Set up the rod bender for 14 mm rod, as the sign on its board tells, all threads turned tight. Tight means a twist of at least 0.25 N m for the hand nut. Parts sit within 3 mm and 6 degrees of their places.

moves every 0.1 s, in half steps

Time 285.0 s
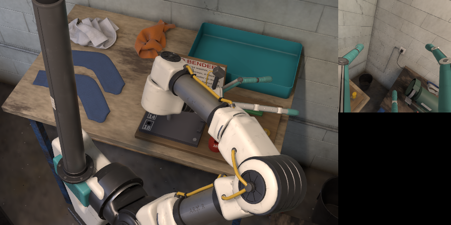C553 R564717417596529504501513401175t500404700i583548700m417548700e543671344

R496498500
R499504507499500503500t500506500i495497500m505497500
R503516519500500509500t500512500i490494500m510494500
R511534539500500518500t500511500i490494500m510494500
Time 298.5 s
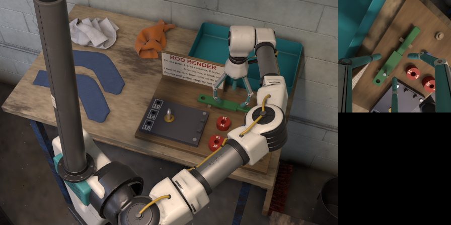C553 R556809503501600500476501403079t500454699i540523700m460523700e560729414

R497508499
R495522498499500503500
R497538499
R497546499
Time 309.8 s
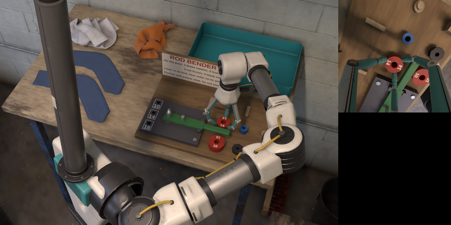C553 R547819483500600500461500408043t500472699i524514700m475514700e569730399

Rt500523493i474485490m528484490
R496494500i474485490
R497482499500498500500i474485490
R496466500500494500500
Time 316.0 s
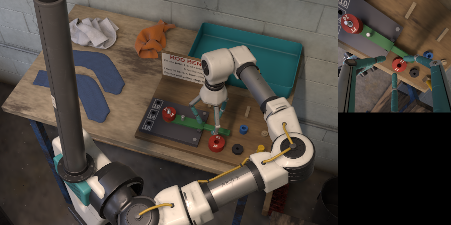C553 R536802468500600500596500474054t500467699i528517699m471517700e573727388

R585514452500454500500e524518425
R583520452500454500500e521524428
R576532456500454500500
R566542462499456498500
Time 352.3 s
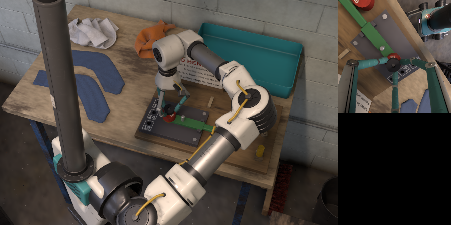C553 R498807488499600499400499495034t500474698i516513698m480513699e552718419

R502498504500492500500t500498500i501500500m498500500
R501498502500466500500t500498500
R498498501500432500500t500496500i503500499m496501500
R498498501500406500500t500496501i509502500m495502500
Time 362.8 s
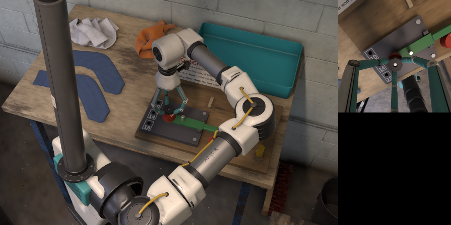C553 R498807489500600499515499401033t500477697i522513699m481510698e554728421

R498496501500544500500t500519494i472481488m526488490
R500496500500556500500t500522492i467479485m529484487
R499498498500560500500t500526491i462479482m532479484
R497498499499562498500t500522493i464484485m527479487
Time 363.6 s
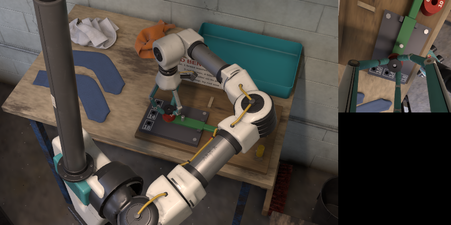C553 R499807489500600499448499415032t500478697i521500697m487519698e553724420

R493496499500532500500i457499483m524460482
R492496502500524500500i458502484m523458482
R492496502500522500500t501528490i458504485m522455482
R496498500500498500500t501528490i458506485m521453481
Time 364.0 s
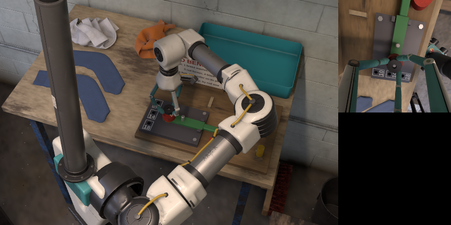C553 R499807488500600499436499423031t500478697i520500697m488521697e553723420

Ri458508485m519451480
Rt501528489i458509485m519449480
R494498501t501528490i458511486
hold
R494498501500502500500t501528490i458512485
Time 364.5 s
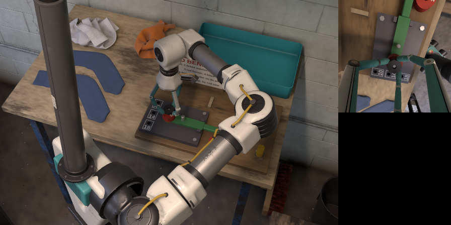C553 R500807488500600499440499420031t500478697i519501697m487521697e554723420

R494498501500514500500
R494498501500530500500t501527490i457512485
R494498501500540500500
R497498499500496500500
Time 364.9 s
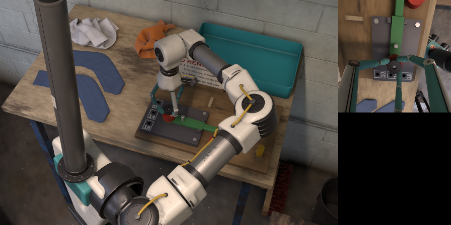C553 R500807488500600498428499430030t500479696i517500696m488522697e554723420

hold
hold
R491498505
Rt501526491i462511487
Rt501521493i469506490m520458485
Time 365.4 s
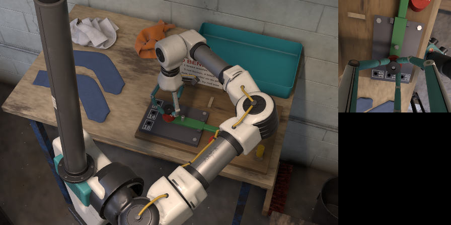C553 R500807488500600498435498424029t500479696i515503696m484521698e554723419

R488498506502498499500t500508497i489500497m510488496
R484498508502496499500t500499500i500499500m500501500
R480496510500494500500t500499500i501501500m499501500
R480496508500488500500t500499500
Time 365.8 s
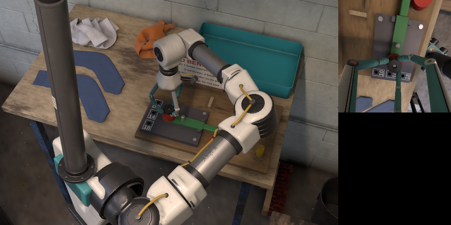C553 R499807489500600499437499422037t500476697i523503698m483522698e553723420

R485498506500454500500t500499500i497502499m497501500
R489498501501414502500t500496500i498505499m495501500
R491498500501382502500t500492501i502509500m493497501
R494500501501370502500t500492502i502510500m493495501
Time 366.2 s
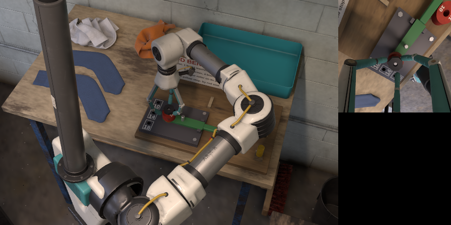C553 R498807489500600499484499401048t500469698i527512698m477521699e553725421

R496498502501368502500t500497502i501510501m495495501
R497500499500370500500i501505501
R497498499501370502500i501500501m498499500
R497498499500374500500m499499500
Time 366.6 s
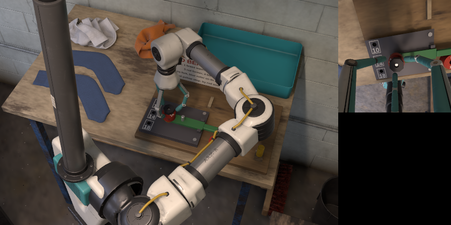C553 R498807489500600499560499420052t500468699i528517699m473517699e554729421

R497498499498410501500e504510498
R498498501500452500500t500499500
hold
hold
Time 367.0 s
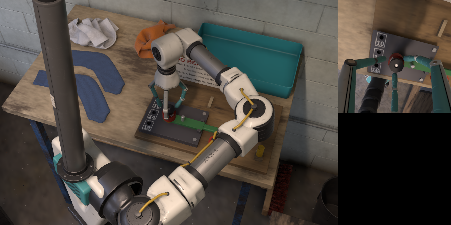C553 R498807489500600499581499442053t500467699i528517699m472516699e554730421

hold
R499498498t500501500i499499500m501499500
R501498497t500507500i494496500m506496500
R501498497t500511500i490494500m510494500
R501500497t500506500i495497500m504498500
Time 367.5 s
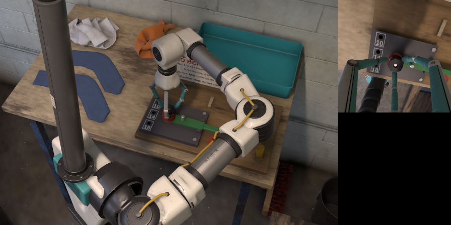C553 R498807489500600499581499442039t500475699i523513699m478513699e555730421

Rt500506498i490494497m509495497
R499500498t500517494i476486491m524487491
Rt500529489i462479482m537479483
R499498498500504500500t500530488i460478480m539478481
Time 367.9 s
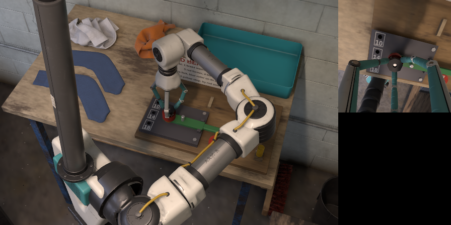C553 R499807489500600499581500442033t500478698i521511699m481511698e555730421

R499498498500522500500i460478481
R499496498500542500500
R497496499499554498500i460479481m537477482
R498496501499560498500i458482481m535476482
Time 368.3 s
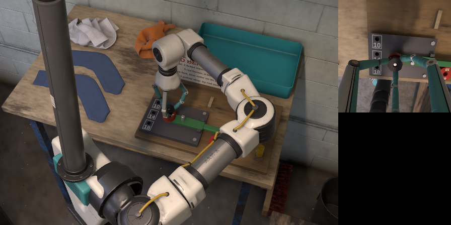C553 R498807488500600499568499427032t500478697i523507698m484514698e555730420

R500496500499562498500t500529489i456485481m532473482
R500496500500562500500i454487480m530470482
R502496499500550500500i452490480m528466482
R494498496500480500500t500529489i456495482m529463481
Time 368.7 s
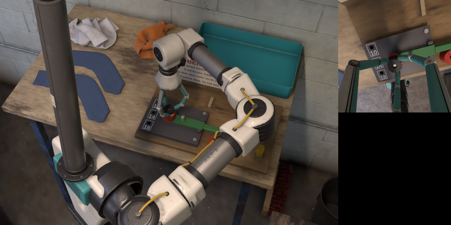C553 R499807489499600499539499408032t500478697i522501697m486519698e555729420

Ri456499483m527460481
Ri456499483m527459480
hold
Ri458497483m531460480
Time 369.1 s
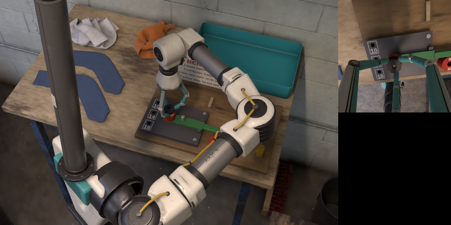C553 R499807489500600499554499416032t500478697i519505698m481516698e555729420

R488498495498508501500i458498483m530459480
R488498495498524501500
R488498495500538500500i458500484m530458479
R488498495500544500500i457501484m529457479
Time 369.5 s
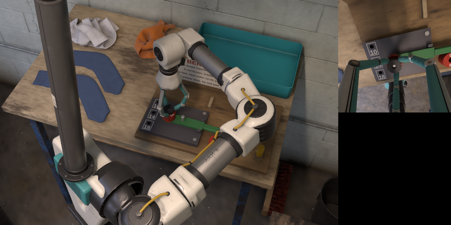C553 R499807489500600499544499410032t500478697i520505698m482516698e555729421

R496498500500496500500i457502484m528455479
R496498500
Ri458503484m528454478
hold
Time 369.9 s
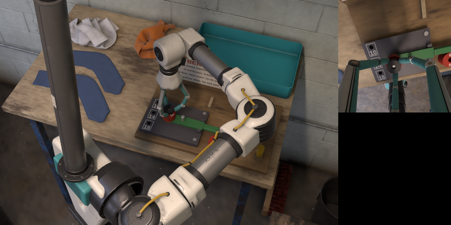C553 R500807489500600499547499412032t500478697i517509698m479515699e555729421

hold
Rt500525491i475490490m528465483
R498496501t500510498i513493506m511500498
Rt500495501i535501514m486534511
